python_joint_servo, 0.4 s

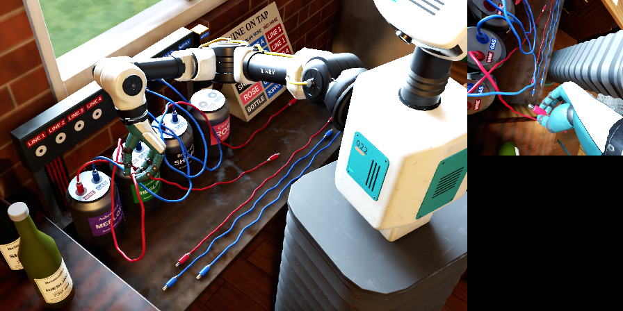R joints 14 66 98 -96 106 15, 386 -376 338, 58 18 -79, -81 21 -55, 9, tips 16 35 125, 21 60 127, 4 57 126, -13 53 123, -28 52 109. Torso joints 452. Base. Camera 580 399 1187, -35 -60 -72, -87 50 1
arm.servo_j([0.249, 1.151, 1.705, -1.675, 1.846, 0.268])
arm.gripper.move(0.009)
arm.move_thumb(0.016, 0.035, 0.125)
arm.move_index(0.021, 0.060, 0.127)
arm.move_middle(0.004, 0.057, 0.126)
arm.move_ring(-0.013, 0.053, 0.123)
arm.move_little(-0.028, 0.052, 0.109)
torso.move(0.452)
base.move(0.000, 0.000, 0.000)

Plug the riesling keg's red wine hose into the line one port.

arm.servo_j([0.234, 1.169, 1.707, -1.657, 1.826, 0.265])
arm.gripper.move(0.000)
arm.move_thumb(0.017, 0.056, 0.117)
arm.move_index(0.020, 0.045, 0.121)
arm.move_middle(0.005, 0.050, 0.122)
arm.move_ring(-0.013, 0.050, 0.122)
arm.move_little(-0.028, 0.053, 0.109)
base.move(0.024, 0.011, 0.017)
